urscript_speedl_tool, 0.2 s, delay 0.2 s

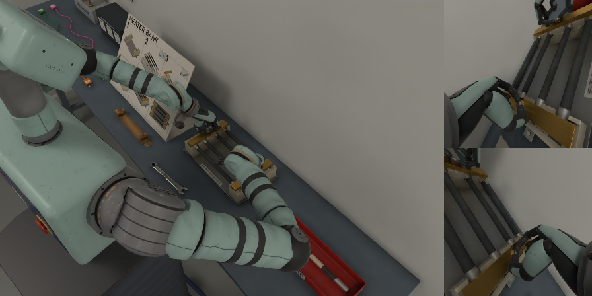R 87 951 682, -1 100 1, 59 0 81, 2, tips 14 28 90, 17 48 92, 6 37 53. L -61 952 863, -1 100 0, -98 -1 -21, 2, tips 15 -28 90, 17 -49 91, 5 -37 53. Base. Camera 1011, -1 77 64, 100 1 0

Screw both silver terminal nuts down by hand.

speedl(in_tool([0.000, 0.002, 0.000, 0.00, 0.00, 0.18]), a=5) # right
rq_move(255) # right
set_thumb([0.000, 0.000, 0.000]) # right
set_index([0.000, 0.000, 0.000]) # right
set_middle([0.000, 0.000, 0.000]) # right
speedl(in_tool([0.000, 0.000, 0.000, 0.00, 0.00, 0.14]), a=5) # left
rq_move(255) # left
set_thumb([0.000, 0.000, 0.000]) # left
set_index([0.000, 0.000, 0.000]) # left
set_middle([0.000, 0.000, 0.000]) # left
set_base([0.000, 0.000, 0.00])
